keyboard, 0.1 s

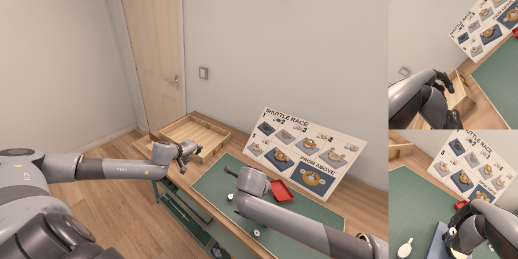R 238 563 343, -1 100 0, 80 1 60, 12, tips 17 33 123, 25 62 124, 6 61 123, -13 41 65. L -9 513 504, 12 94 33, -64 32 -69, 20, tips 17 -21 108, 26 -72 109, 6 -44 75, -13 -40 66. Camera 1440, 0 57 82, 100 0 0

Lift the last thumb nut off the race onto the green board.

R> s1 q6 x12 ring 0 0 -1
